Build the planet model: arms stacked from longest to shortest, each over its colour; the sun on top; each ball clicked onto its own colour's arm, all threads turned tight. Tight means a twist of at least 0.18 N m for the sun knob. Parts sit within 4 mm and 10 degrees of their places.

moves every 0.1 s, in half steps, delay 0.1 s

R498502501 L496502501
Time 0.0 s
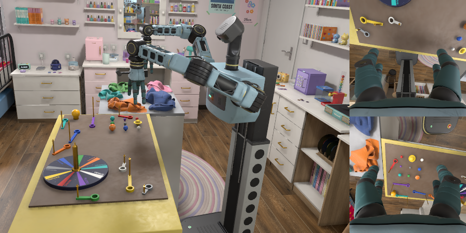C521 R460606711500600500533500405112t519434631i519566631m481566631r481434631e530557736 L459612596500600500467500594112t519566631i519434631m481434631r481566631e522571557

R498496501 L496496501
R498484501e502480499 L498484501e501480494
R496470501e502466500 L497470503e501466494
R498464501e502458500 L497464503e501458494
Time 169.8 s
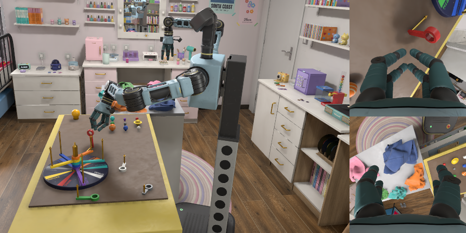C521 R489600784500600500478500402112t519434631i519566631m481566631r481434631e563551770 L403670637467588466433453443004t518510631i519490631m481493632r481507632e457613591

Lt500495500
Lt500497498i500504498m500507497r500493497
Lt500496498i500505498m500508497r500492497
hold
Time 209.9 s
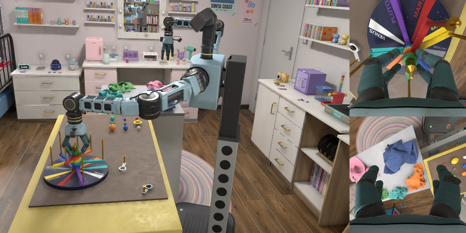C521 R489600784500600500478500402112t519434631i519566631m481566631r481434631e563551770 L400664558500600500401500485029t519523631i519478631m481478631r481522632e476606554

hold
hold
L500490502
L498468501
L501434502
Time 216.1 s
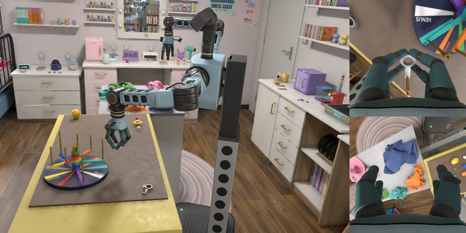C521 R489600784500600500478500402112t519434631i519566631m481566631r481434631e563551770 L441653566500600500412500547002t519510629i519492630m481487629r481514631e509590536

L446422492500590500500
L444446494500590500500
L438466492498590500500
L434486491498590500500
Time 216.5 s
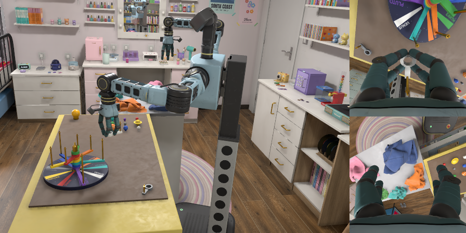C521 R489600784500600500478500402112t519434631i519566631m481566631r481434631e563551770 L431642564500600500449500586001t519510629i519492630m481487629r481514631e502593538

L426500489500590500500
L417510487500590502500
L405516484500588502500
L395524483500580502500
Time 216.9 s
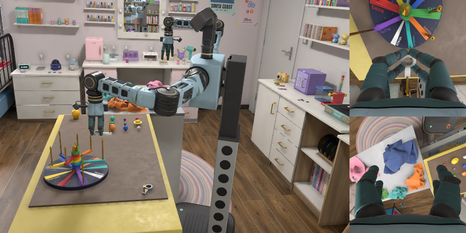C521 R489600784500600500478500402112t519434631i519566631m481566631r481434631e563551770 L417642561500600501501499600001t519510629i519492630m481487629r481514631e489598543

L391528482498568501500
L406526486497548503500
L432522491497530503500
L462514494497516503500
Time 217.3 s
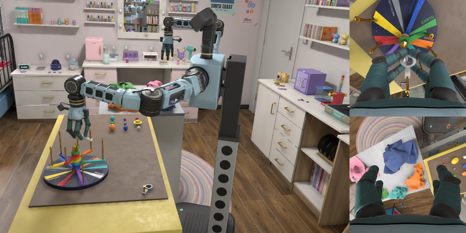C521 R489600784500600500478500402112t519434631i519566631m481566631r481434631e563551770 L401646558501600501534499594001t519510629i519492630m481487629r481514631e476602553

L482506497
L492504500
hold
hold
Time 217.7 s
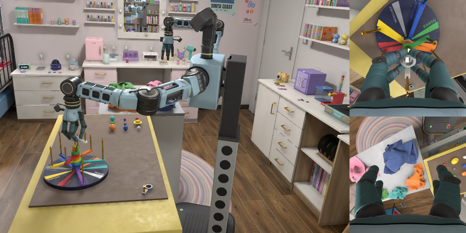C521 R489600784500600500478500402112t519434631i519566631m481566631r481434631e563551770 L399647558500600500537500593001t519510629i519492630m481487629r481514631e474602555

hold
hold
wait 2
L497518503500498500500
L495536503500496500500
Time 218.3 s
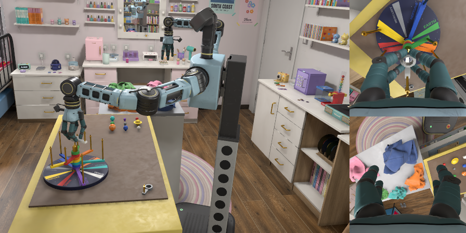C521 R489600784500600500478500402112t519434631i519566631m481566631r481434631e563551770 L399647558499600500537500593001t519510629i519492630m481487629r481514631e474602555

L495554503
L498560501500496500500
L498556501
L500542502
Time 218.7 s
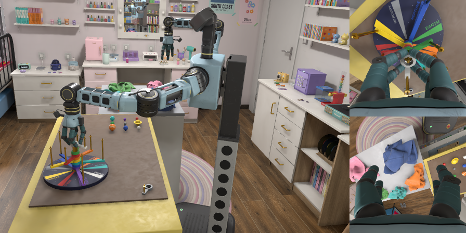C521 R489600784500600500478500402112t519434631i519566631m481566631r481434631e563551770 L398656558500600500535500594001t519510629i519492630m481487629r481514631e474605555

L499526504
hold
hold
L498502501
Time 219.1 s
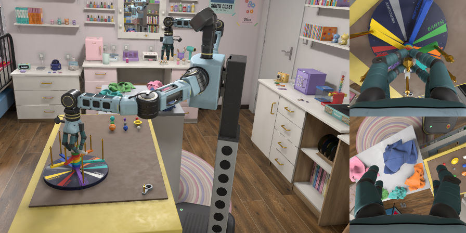C521 R489600784500600500478500402112t519434631i519566631m481566631r481434631e563551770 L399660558499600500535500594001t519510629i519492630m481487629r481514631e474606556

hold
hold
Lt499498499m500507498
Lt499501500i500505498m500504499r500492497
Lt499506501i500496500m500498501r500499499
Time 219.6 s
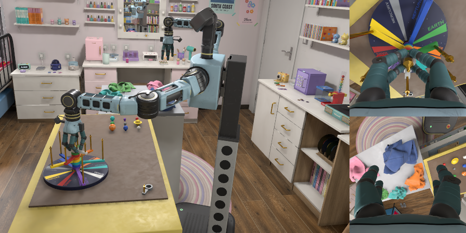C521 R489600784500600500478500402112t519434631i519566631m481566631r481434631e563551770 L398660558500600500535500594002t519510629i519492630m481487630r481514631e474606556

Lt500509502i500489501m500495501r500504500
Lt500508502i500489501m500494501r500505500
Lt500506501i500489500m500495501
Lt500502500i500495500r500503500
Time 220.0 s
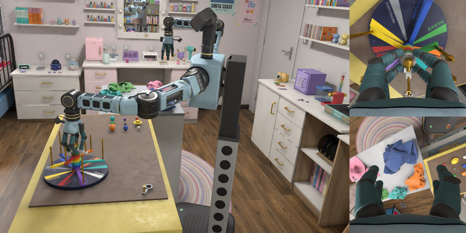C521 R489600784500600500478500402112t519434631i519566631m481566631r481434631e563551770 L398661558499600500535500594021t519519631i519482631m481481631r481519631e474606556

Li500499500m500499500r500501500
Lt500499500
Lr500499500
L500498502
L500482502
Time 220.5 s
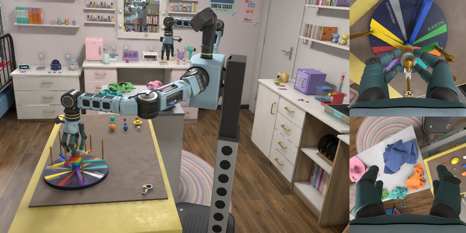C521 R489600784500600500478500402112t519434631i519566631m481566631r481434631e563551770 L398661558499600500535500594023t519519631i519480631m481481631r481520631e474606556

L501458502
L506424500500496500500
L519398497500490500500t500501500r500501500
L549400488500474498500
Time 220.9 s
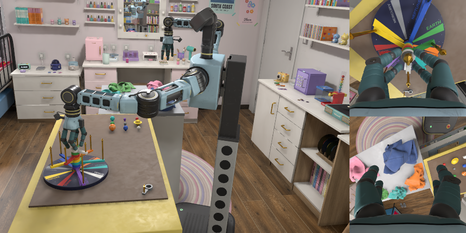C521 R489600784500600500478500402112t519434631i519566631m481566631r481434631e563551770 L399652557499600500534500594022t519519631i519480631m481481631r481519631e475602554

L580420479500458498500i500499500m500499500
L607456468500442498500
L628488461500432498500t500501500r500501500
L639514457500428498500i500499500m500499500
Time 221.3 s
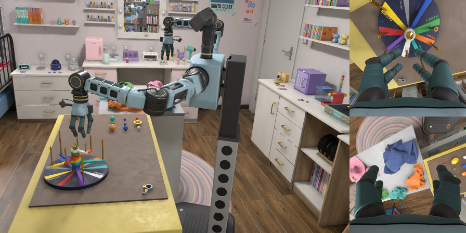C521 R489600784500600500478500402112t519434631i519566631m481566631r481434631e563551770 L413639553499600500508500600024t519520631i519480631m481480631r481520631e491597542

L641526458500426498500t500501500i500499500m500499500r500501500e652442448
L640530460501426496500t500501500r500501500
L640532462503426497500t500501500i500499500m500498500r500501500
L642534460503426497500t500501500i500499500m500499500r500501500
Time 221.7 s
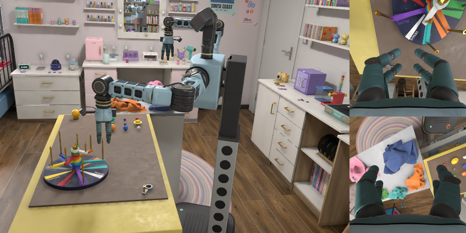C521 R489600784500600500478500402112t519434631i519566631m481566631r481434631e563551770 L438643545499600499465501594026t519521631i519479631m481479631r481521631e516587535

L640534460502426499500t500501500i500499500m500499500r500501500
L641534458502424499500i500499500e635454529
L638538461502426499500e627466537
L621554465500436498500
